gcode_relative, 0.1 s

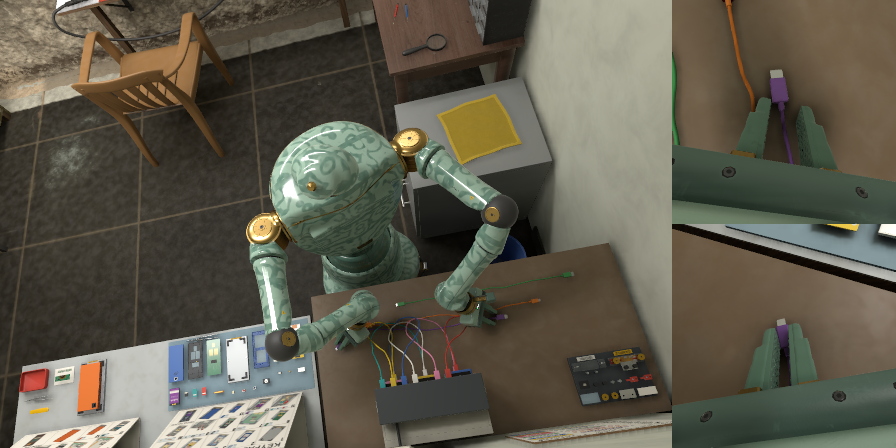R 394 -238 16, 13 -63 -76, -98 -20 0, 11. L 565 213 16, 45 46 -77, 72 -69 1, 27. Base. Camera 727 -106 1577, -41 3 -91, 48 86 -18

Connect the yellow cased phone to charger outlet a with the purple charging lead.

T1 G91 G1 X0.0 Y0.0 Z0.0 A0.0 B0.0 C0.0 S0.0
T2 G91 G1 X2.3 Y5.5 Z0.0 A0.0 B0.0 C0.0 S26.8
